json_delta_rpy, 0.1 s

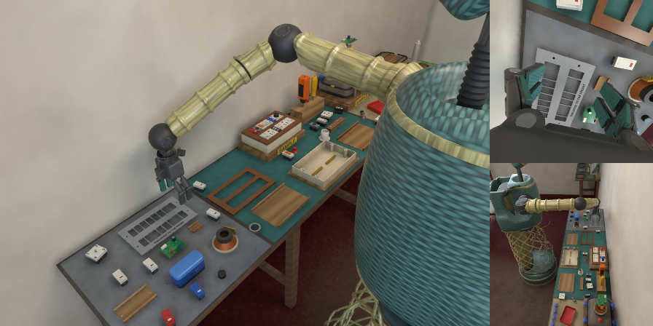R 807 25 104, -1 0 -100, -99 17 1, 95. Camera 63 655 933, 46 -65 -61, -84 -54 -6

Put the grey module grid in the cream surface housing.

{"arm": {"position": {"x": 12.2, "y": 20.4, "z": 0.0}}}
